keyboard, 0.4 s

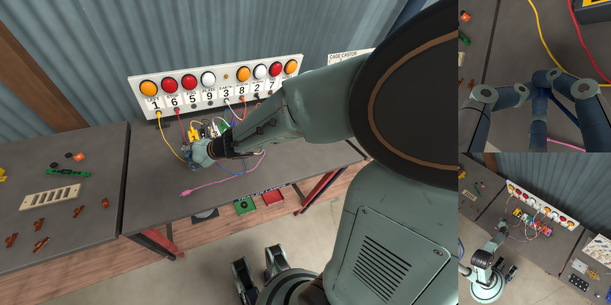R -150 466 374, -70 63 33, 66 75 -6, 4, tips 0 -4 142, 15 -3 144, -5 10 143. Base. Head -18 50. Camera 567, 0 76 65, 100 0 0

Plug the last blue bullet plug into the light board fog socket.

> d3 f58 s40 k6 q5 j7 z8 thumb 0 -3 3 index 2 3 4 middle -1 1 2
